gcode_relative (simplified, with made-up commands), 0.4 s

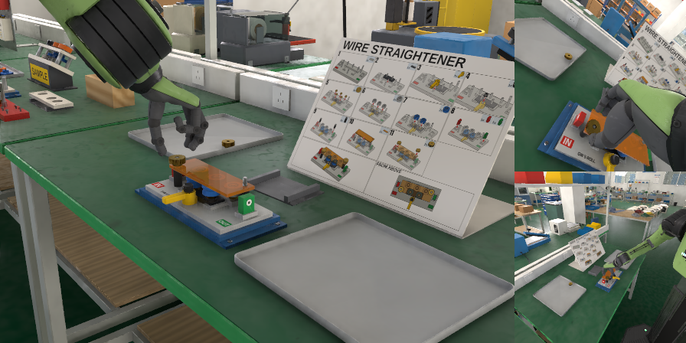R 316 -382 102, 0 -1 -100, 66 -75 1, 42, tips 14 18 124, 23 75 125, 6 76 125, -10 41 65. Base. Camera -655 -609 423, 93 8 -35, 8 -100 1

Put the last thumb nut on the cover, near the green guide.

G91 G1 X79.8 Y-8.6 Z-2.2 A-1.4 B-0.4 C0.9 S42.5
